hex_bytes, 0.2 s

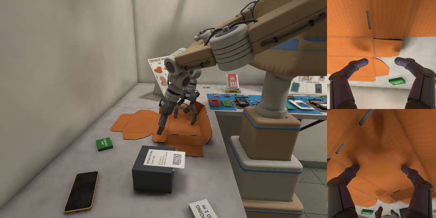R 98 394 831, -16 97 -15, 67 -1 -74, 95, tips 0 -58 146, 0 53 146. L -23 369 684, -34 94 8, -7 6 -100, 56, tips 0 36 135, 0 -36 137. Base. Camera 412, 0 38 93, 100 1 0

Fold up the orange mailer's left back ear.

8008008008008008003D28008008008008008007FD84D7F38498098158E4800800800800800800800800800
